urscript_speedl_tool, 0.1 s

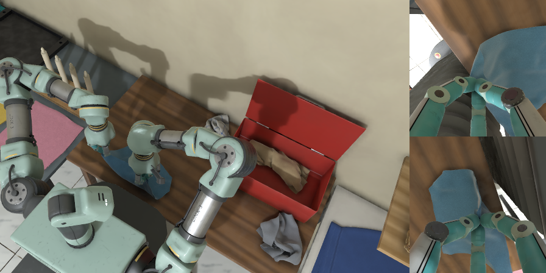R -87 1095 501, -2 100 -3, -99 -2 -14, 3, tips 0 -6 147, 9 7 147, -9 6 147. L -233 1094 591, -2 100 -3, 53 3 85, 0, tips 0 2 148, 6 -5 148, -7 -3 144. Base. Camera 1232, 9 85 52, 99 -10 0

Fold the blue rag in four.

speedl(in_tool([-0.025, 0.043, -0.003, 0.03, 0.04, 0.10]), a=5) # right
rq_move(205) # right
set_thumb([0.000, 0.000, 0.000]) # right
set_index([0.000, 0.000, 0.000]) # right
set_middle([0.000, 0.000, 0.000]) # right
speedl(in_tool([0.042, 0.002, 0.007, 0.00, 0.00, 0.00]), a=5) # left
rq_move(195) # left
set_thumb([0.000, 0.000, 0.000]) # left
set_index([0.000, 0.000, 0.000]) # left
set_middle([0.000, 0.000, 0.000]) # left
set_base([0.000, 0.000, 0.00])
